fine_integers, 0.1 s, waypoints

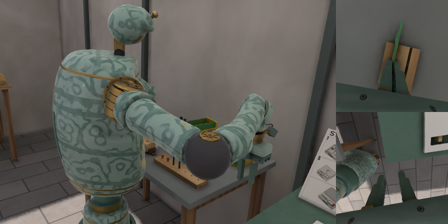R 400 -330 221, 0 0 -100, 50 -86 0, 26. L 259 713 44, -14 31 -94, 90 43 0, 3. Base. Camera -17 -999 658, 24 92 -31, 97 -24 4
39995,-33033,22130,-30313,-8188,-25,2573,25931,71333,4368,-15132,-24016,-2679,295,0,0,0

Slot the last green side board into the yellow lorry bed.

40004,-33064,22122,-30305,-8184,-23,2573,26533,70695,7826,-15104,-23942,-2711,0,17,-72,1
